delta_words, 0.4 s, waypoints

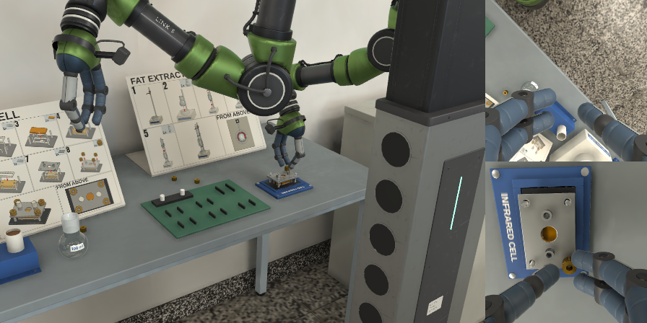R 146 619 1412, -1 100 0, -62 -1 78, 11, tips 0 -14 145, 12 13 147, -12 14 146. L -263 312 876, 0 100 0, -23 0 -97, 19, tips 0 19 146, 12 -17 146, -12 -17 146. Base. Camera 681, 1 40 92, 100 -2 0

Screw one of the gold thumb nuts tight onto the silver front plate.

R right 2 up 1 away 3 ccw 60 tipright 1 open 1t500500500i500500500m500500500 L right 0 open 1t500500499i500500499m500500499 B500500500
